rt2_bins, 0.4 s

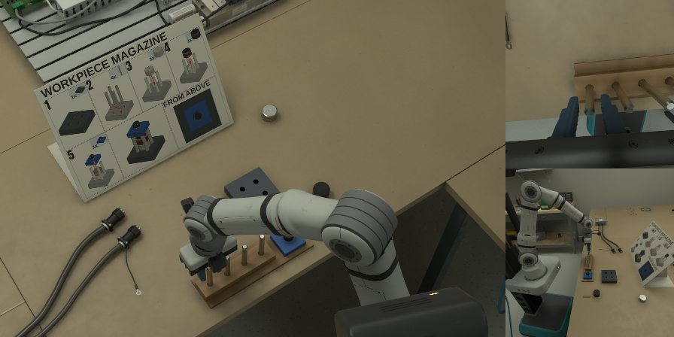R 421 234 94, 0 0 -100, 14 -99 0, 28. Camera -321 534 1702, 49 -26 -84, -44 -90 2

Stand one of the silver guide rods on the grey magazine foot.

0 128 128 128 128 129 128 255
